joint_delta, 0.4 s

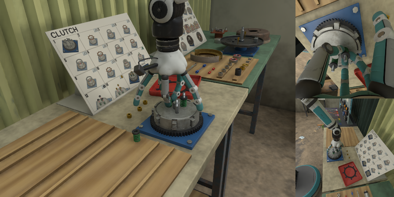R joints 2 42 103 0 36 73, 593 -21 79, 0 0 -100, 25 -97 0, 14, tips 0 -14 146, 90 -29 145, 9 12 146, -8 12 146, -90 -29 145. Torso joints 733. Camera 331 532 398, 46 -76 -45, -87 -49 -6

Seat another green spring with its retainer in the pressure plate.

R500500501500500501498t500499500i500500500m500500499r501500500l500500500
